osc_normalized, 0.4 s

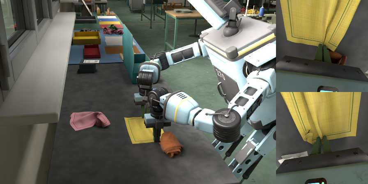R 516 -34 14, 1 0 -100, 100 1 1, 9. L 508 194 15, 0 1 -100, -100 -1 0, 2. Base. Camera 792 1245 710, -17 -90 -40, -98 18 2

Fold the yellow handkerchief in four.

[0.015, -0.014, 0.212, -0.001, 0.000, -0.013, 0.91, 0.024, -0.008, 0.210, -0.001, 0.001, -0.014, 1.00, 0.000, 0.000, 0.000]
